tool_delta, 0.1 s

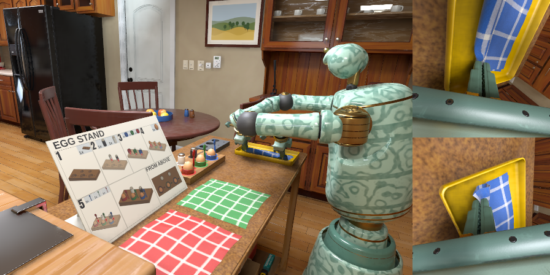R 224 431 1356, 28 82 50, 41 -58 71, 2. L 394 433 1261, 27 83 49, 41 -56 72, 2. Base. Camera 1252, 1 28 96, 100 -4 0

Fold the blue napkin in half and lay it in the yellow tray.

R500490505500500500498 L500489505500500500498 B500500500
